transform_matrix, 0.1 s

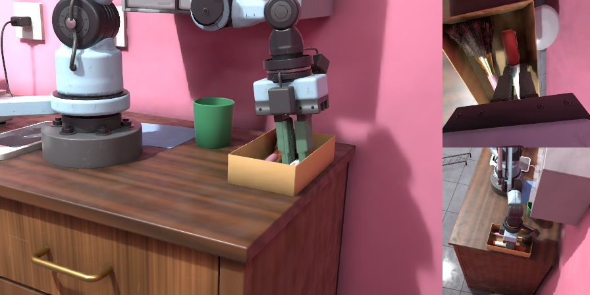R 174 281 800, 11 11 -99, 70 70 16, 16. Camera 854 -50 1042, -91 29 -29, 29 96 2
matrix: -0.706 0.700 0.110 0.174 0.709 0.697 0.111 0.281 0.001 0.156 -0.988 0.800; gripper: 0.016

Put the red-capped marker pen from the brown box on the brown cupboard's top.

matrix: -0.705 0.700 0.110 0.174 0.709 0.697 0.110 0.281 0.001 0.156 -0.988 0.809; gripper: 0.000
